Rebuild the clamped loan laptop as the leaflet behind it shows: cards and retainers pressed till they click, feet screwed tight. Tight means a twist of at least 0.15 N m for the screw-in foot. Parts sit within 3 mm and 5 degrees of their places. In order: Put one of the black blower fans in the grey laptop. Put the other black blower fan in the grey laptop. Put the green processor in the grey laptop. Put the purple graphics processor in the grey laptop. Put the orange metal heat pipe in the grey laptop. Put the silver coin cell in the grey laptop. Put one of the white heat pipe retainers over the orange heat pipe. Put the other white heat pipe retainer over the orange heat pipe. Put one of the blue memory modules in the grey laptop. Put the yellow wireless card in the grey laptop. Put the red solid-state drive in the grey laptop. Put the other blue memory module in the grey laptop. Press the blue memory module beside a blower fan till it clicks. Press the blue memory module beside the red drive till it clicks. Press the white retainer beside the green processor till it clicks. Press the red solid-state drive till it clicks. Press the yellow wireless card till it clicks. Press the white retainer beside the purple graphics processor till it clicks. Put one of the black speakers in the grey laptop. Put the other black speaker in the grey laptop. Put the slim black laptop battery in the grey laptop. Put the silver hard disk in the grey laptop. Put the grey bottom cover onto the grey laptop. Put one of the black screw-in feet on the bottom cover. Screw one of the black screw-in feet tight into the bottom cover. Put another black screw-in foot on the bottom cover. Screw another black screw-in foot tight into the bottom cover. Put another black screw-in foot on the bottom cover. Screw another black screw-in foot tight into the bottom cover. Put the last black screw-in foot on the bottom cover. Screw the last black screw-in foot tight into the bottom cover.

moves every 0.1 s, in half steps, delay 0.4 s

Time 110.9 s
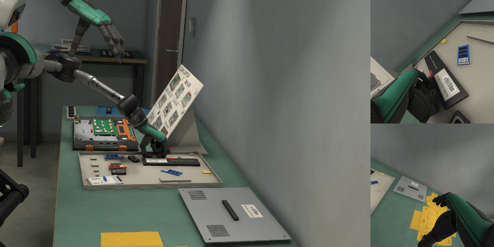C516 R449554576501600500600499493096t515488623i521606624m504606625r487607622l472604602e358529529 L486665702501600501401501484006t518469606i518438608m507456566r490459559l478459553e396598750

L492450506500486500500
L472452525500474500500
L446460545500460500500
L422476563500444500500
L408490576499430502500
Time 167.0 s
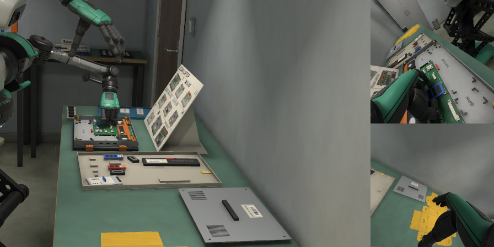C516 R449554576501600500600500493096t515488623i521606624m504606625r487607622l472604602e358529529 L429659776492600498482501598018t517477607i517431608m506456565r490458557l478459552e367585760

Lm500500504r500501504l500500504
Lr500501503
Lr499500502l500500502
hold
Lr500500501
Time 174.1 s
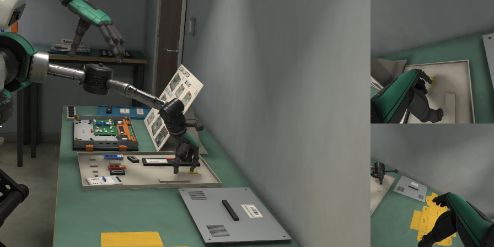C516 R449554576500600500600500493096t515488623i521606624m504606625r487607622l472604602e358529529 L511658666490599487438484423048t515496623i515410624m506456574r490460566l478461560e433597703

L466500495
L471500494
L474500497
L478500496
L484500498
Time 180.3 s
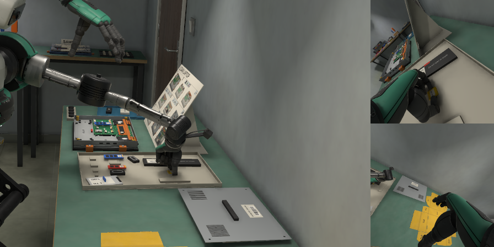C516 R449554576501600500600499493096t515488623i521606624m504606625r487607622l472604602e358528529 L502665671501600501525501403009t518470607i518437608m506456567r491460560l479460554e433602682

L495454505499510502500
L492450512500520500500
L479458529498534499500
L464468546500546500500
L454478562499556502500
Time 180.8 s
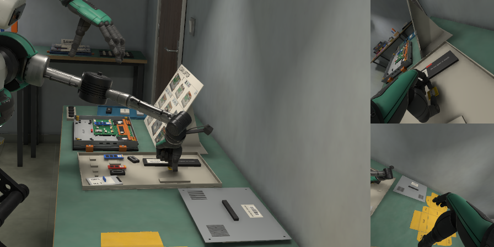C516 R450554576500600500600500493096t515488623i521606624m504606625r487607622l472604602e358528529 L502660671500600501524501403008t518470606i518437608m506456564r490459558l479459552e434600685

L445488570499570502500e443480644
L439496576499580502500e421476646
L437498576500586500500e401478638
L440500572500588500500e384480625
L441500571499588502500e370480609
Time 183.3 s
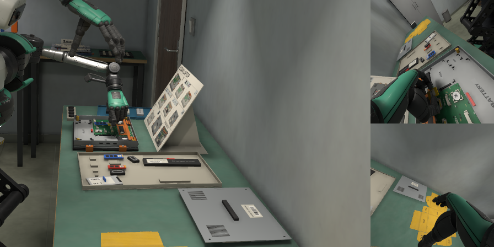C516 R449554576501600500600499493096t515488623i521606624m504606625r487607622l472604602e358528529 L441652751501600500473500596009t518470607i518438608m506455565r490458558l479459552e359584760

hold
L500500500
hold
hold
L500504500499502502500
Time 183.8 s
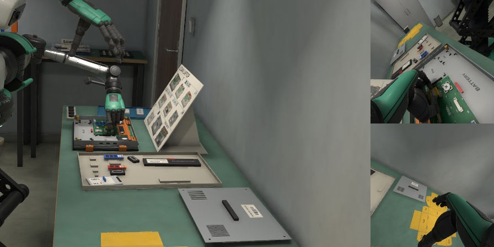C516 R449554576501600500600499493096t515488623i521606624m504606625r487607622l472604602e358528529 L438655754500600500481500598009t518470607i518438608m506455565r490458558l479459552e360585760

L501508498499502504500
L502510499498500506500
L502510499500500506500
L500510500501500504500
L500508500499500504500
L500506500
L500504500499502502500t499498499i500504498
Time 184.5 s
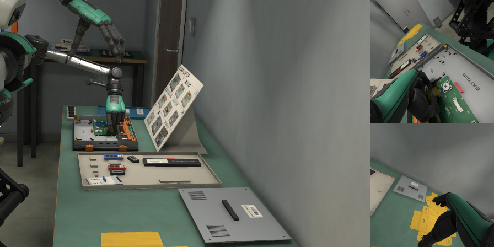C516 R449554576501600500600499493096t515488623i521606624m504606625r487607622l472604602e358528529 L438657754497600500482500598009t518470607i518438608m506455565r490458558l479459552e362585760

Lt500499500i500501500
Lt500501500i500499500
Lt500502500
Lt500503500i500498500
Lt500503500i500497500
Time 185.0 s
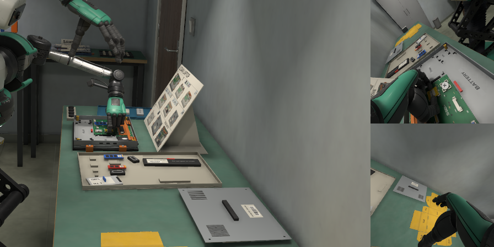C516 R449554576501600500600499493096t515488623i521606624m504606625r487607622l472604602e358528529 L438659754494600499483500598009t518470607i518438608m506455565r490458558l479459552e365585760

Lt499505500i499493500m500500502r500501502l500501501
Lt499503500m500501505r500502503l500500503
Lm500500506r500503504l500501504
Lm500500506r500502503l500501502
Lm500500504r500500502l500500502
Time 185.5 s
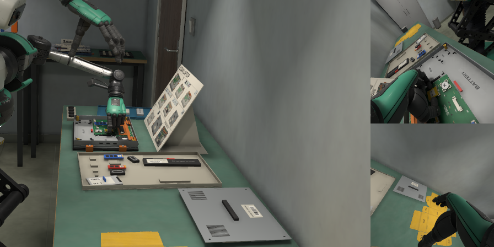C516 R449554576501600500600499493096t515488623i521606624m504606625r487607622l472604602e358528529 L438659754494600499483500598013t518473607i518435608m506455565r490458558l479459552e365585760

Lm500501503r500500502l500500502
Lr500500502
L499500502r500500502l500500502
Lr500500502
Lr500499502l501501502
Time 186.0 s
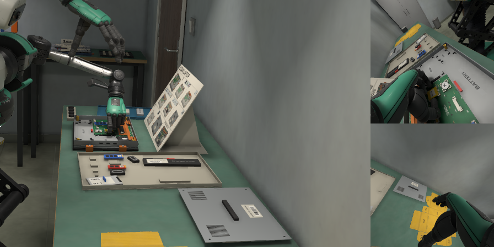C516 R449554576501600500600499493096t515488623i521606624m504606625r487607622l472604602e358528529 L438659754494600499483500598019t517476607i517430608m506456573r490460563l478460556e365585760

hold
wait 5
L500486500
L500474500
L498462501
L498456501
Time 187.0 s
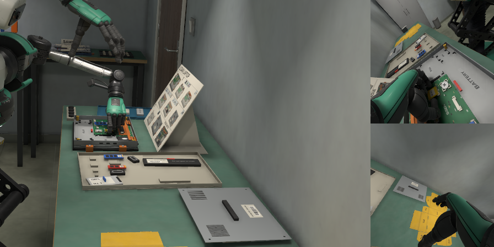C516 R449554576501600500600499493096t515488623i521606624m504606625r487607622l472604602e358528529 L438659754494600499483500598018t517476607i517429608m506457574r490460566l479461560e365585760

L500456500
L502462499
L500474500
L500486500
hold
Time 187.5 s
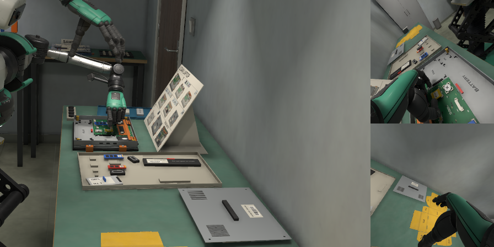C516 R449554576501600500600499493096t515488623i521606624m504606625r487607622l472604602e358528529 L438652754494600499483500598018t517476607i517429608m506457574r490460566l479461560e363585760

hold
hold
hold
hold
Li500499502m500500501
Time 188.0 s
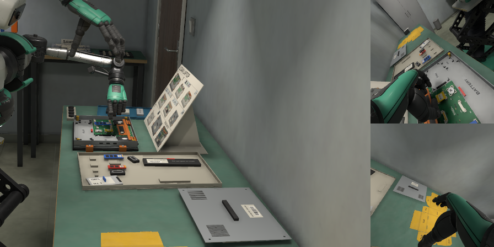C516 R449554576501600500600499493096t515488623i521606624m504606625r487607622l472604602e358528529 L438646754494600499483500598018t517476607i517429608m506457574r490460566l479461560e362584760

Lt501505508i500492510m499499512
Lt500518516i501479517m499488533
Lt500529516i502473514m499458547
Lt499529508i507475505m501445538
Lt498519500i504490500m501452517
Li504495499m501473502
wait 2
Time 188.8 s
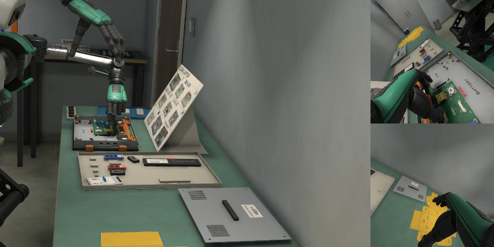C516 R449554576501600500600499493096t515488623i521606624m504606625r487607622l472604602e358528529 L438646754494600499483500598067t517499625i518403626m505433618r490460566l479461560e362584760

L500500492t499495501i501505500m500506499
L504500478t499490501i500511500m500511499
L508498458500498500500t499488501i500510500m500511500
L513498439t500487500m500512500
L518498416499498498500t500488500i500507499m500513500e501506502
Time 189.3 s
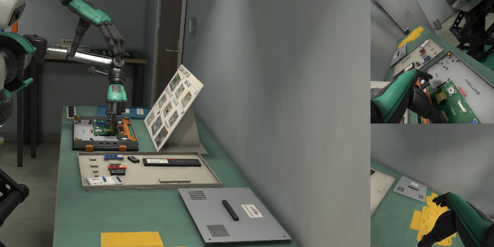C516 R449554576501600500600499493096t515488623i521606624m504606625r487607622l472604602e358528529 L438646754494600499483500598096t516512623i523396625m506395626r490460566l479461560e362584760

L523500396t500488500i500511500m500512500e506508500
L525500382499498496500t500487500i500511500m500512500
L525500374499496496500t500489500i500512500m500512500
L526498370497496495500t500490500i500512500m500511500
L526498370497496497500t500492500i500505500m500505500
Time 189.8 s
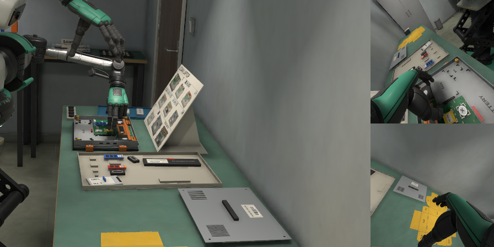C516 R449554576500600500600500493096t515488623i521606624m504606625r487607622l472604602e358528529 L442646738495600499481500598065t515493624i523412625m506414625r490460566l479461560e362584760

L529498369497496495500t500498500i500505500m500503500
L529500369497496495500i500501500m501500500
L528500371497496495500t500498499i500504499m500503499r500500499l500500499
L526502377497496495500t500498500i500501500m500501500r499500500l500501500e579502479
L521514396t500497500i500502500m500501500l500501500
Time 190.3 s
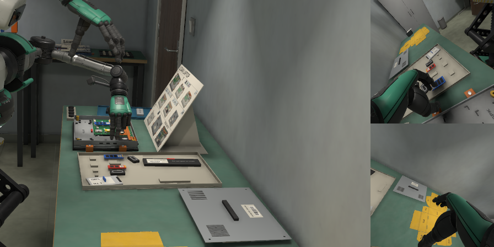C516 R449554576501600500600499493096t515488623i521606624m504606625r487607622l472604602e358529529 L449646704498600498478501598035t515478625i523427626m506429625r490460566l479461560e370585759

L518528420499498498500t501494499i500503500m500502500r500499498l500500498
L510538451t500500501i501500500m500499500r501500500l500499500
L506536479499498498500t500501500i500499500r500500501l500500501
L502526494
L500512500t500501500
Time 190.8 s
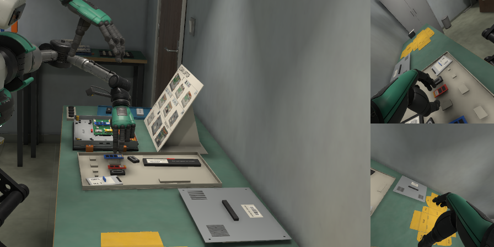C516 R449554576501600500600499493096t515488623i521606624m504606625r487607622l472604602e358528529 L455648673501600497476503597030t515476624i523431625m506431625r490460566l479461559e389586755

hold
hold
L500500500
hold
L500500500
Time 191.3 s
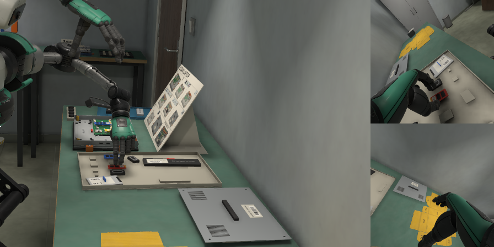C516 R449554576501600500600499493096t515488623i521606624m504606625r487607622l472604602e358528529 L456655668502600496475504597031t515476624i523430625m506430625r490460566l478461560e395589752

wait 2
L499508502
L501516502500502500500
L501520502500504500500
L501520502
L499518502500502500500
L500510500t500497500i500503500m500502500
L500504500t500495500i500505500m500504500
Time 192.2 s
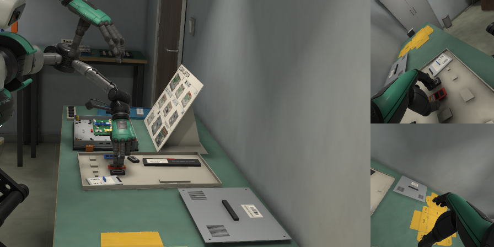C516 R449554576501600500600499493096t515488623i521606624m504606625r487607622l472604602e358528529 L456657669502600496476504597031t515476624i523430625m506430625r490460566l478461560e395589752

Lt500495500i500505500m500504500
Lt500495500i500505500m500504500
Lt500495500i500505500m500504500
Lt500498500i500503500m500504500
Li500501499m500500501
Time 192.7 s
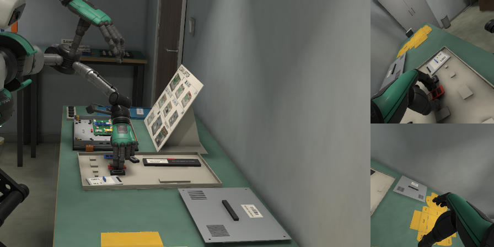C516 R449554576501600500600499493096t515488623i521606624m504606625r487607622l472604602e358528529 L457660669502600496477504597025t515473625i523434625m506432625r490460566l478461560e396590751

Lt500493498i500503499m500502499r500500499l501500499
Lt501487496i499506498m500504498r500500497l501500497
Lt501484495i499508498m500506497
Lr500500497l501500497
Li499509498m499507498r500500497l501499497
Lt502486496
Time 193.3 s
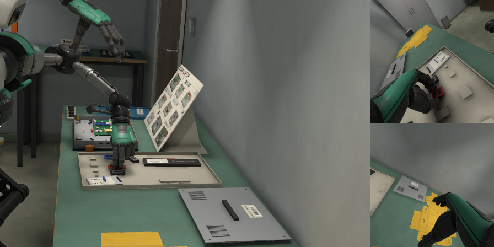C516 R449554576501600500600499493096t515488623i521606624m504606625r487607622l472604602e358528529 L457660669502600496477504597020t515471625i524437625m506436626r490460566l478461560e396590751

Lm499507497r500500497l500500498
Lr500499497l500500498
hold
L500498500
L500494500m500506498r500499498l500499498
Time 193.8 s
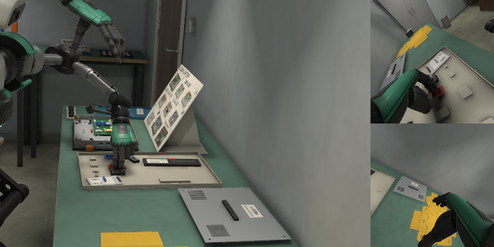C516 R449554576501600500600499493096t515488623i521606624m504606625r487607622l472604602e358528529 L457660669502600496477504597017t515469624i524437626m506436625r490460561l479460555e396590751

L500486500
L500478500
L498470499r500499499l500499499
L497460503
L496452515
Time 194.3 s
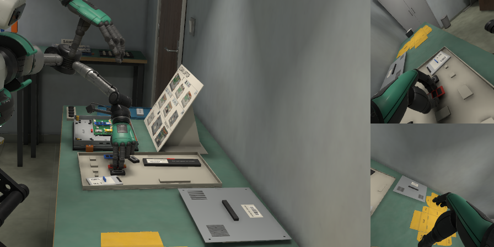C516 R449554576501600500600499493096t515488623i521606624m504606625r487607622l472604602e358528529 L457660669502600496477504597017t515469624i524437626m506436625r490459558l479460552e396590751

L489454547r499499499
L478464579500502500500
L472478608
L467492626499502502500
L465500631
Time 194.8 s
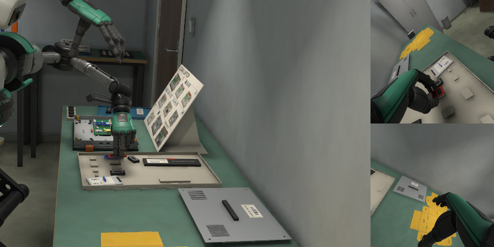C516 R450554576500600500600500493096t515488623i521606624m504606625r487607622l472604602e358528529 L456650671502600496477504597017t515469624i524437626m506436625r490458556l478459551e393588753

L466502634501502502500e423494509
L466502636502504501500e432500506
L466500636e441502502
L466498636e452498499
L464502635501502502500e463498498
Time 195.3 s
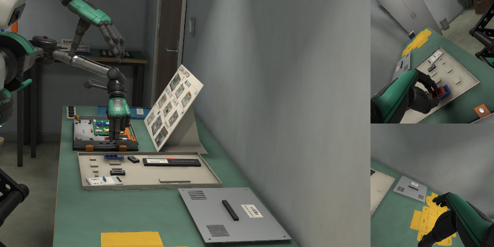C516 R449554576501600500600499493096t515488623i521606624m504606625r487607622l472604602e358528529 L448646702502600496478504598017t515469624i524437626m506436625r490457556l478459551e372585759

L464504633
L466502630501502502500
L471504617
L475508597
L482518570502502501500
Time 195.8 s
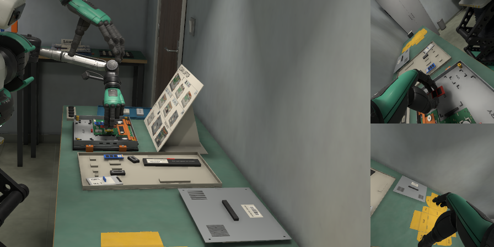C516 R449554576501600500600499493096t515488623i521606624m504606625r487607622l472604602e358528529 L439646738502600496480504598017t515469624i524437626m506436625r490457556l478459551e356585760

L488524542
L496520520
L500510506
L500504500t502486496i498509497
hold
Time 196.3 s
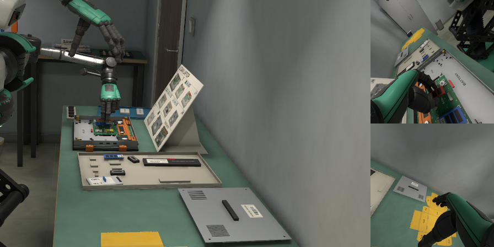C516 R449554576501600500600499493096t515488623i521606624m504606625r487607622l472604602e358529529 L432648763501600496482504598017t515469624i524437626m506436625r490457556l478459551e356584760

hold
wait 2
L499508502499496502500
L499516502497494503500
L498518499497494503500
L500516500499494504500
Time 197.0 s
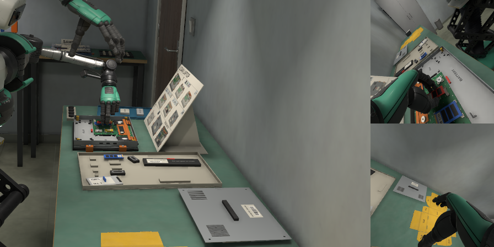C516 R449554576501600500600499493096t515488623i521606624m504606625r487607622l472604602e358529529 L432651764501600496482504598017t515469624i524438626m506436625r490457556l478459551e357585760

L500512500499496502500
L501508498t502489497i499507498m500504498
L500504500500498500500t501496499i500502499m500502499
L500500500t500501500i500499500m500499500
Lt500501500i500499500m500499500
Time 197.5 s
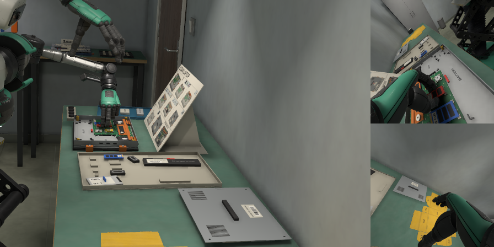C516 R449554576501600500600499493096t515488623i521606624m504606625r487607622l472604602e358529529 L432655765498600495477505597017t515469624i524438626m506436625r490457556l478459551e359585760

Lt500502500i500498500m500498500
Lt500502500i500498500m500498500
Lt500504500i500497500m500497500
Lm500498500
Lt500503500m500501500
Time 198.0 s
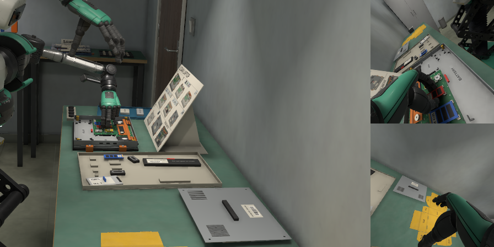C516 R449554576501600500600499493096t515488623i521606624m504606625r487607622l472604602e358529529 L432655765498600495476505597021t515471625i524436626m506435625r490457556l478459551e359585760

Lt500502500m500501500
hold
hold
hold
hold
hold
